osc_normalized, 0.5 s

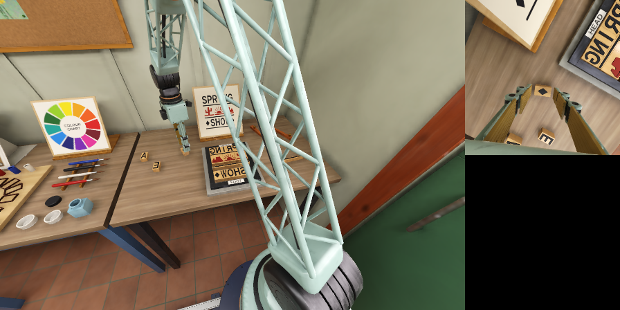R 745 76 59, 0 0 -100, -100 -7 0, 62. Base. Head -29 43. Camera 52 169 584, 64 -36 -68, -49 -87 0

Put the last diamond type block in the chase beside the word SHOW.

[-0.011, 0.006, -0.110, 0.000, 0.001, 0.014, 0.30, 0.000, 0.000, 0.000, 0.000, 0.000]
